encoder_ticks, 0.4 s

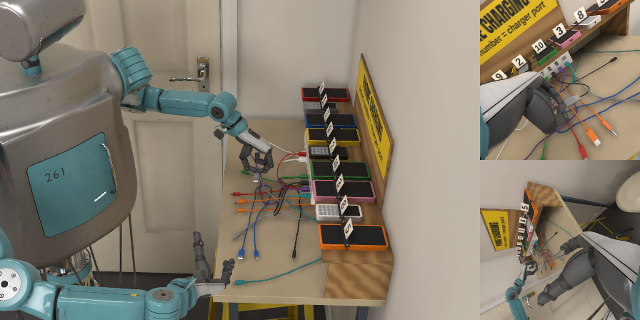R joints 55 7 -64 57 -60 63 -124, 433 125 201, -59 78 21, 35 48 -80, 96, tips 15 -12 123, 21 106 124, 4 106 125. L joints -45 24 49 125 45 -58 23, 226 520 101, 12 -14 -98, -79 -61 -1, 0, tips 18 -38 106, 19 -52 108, 6 -45 63. Torso joints 416. Base. Camera 1093 -535 1072, -55 62 -56, 75 67 0
2670,2133,1319,2694,1370,2760,637,96,15,-12,123,21,106,124,4,106,125,1535,2326,2605,3474,2560,1384,2307,0,18,-38,106,19,-52,108,6,-45,63,416,0,0,2048

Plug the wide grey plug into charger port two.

2670,2132,1319,2694,1370,2760,637,96,15,-12,123,21,106,124,4,106,125,1654,2274,2658,3438,2361,1264,2552,0,21,-55,95,23,-37,96,6,-45,63,416,0,0,2048
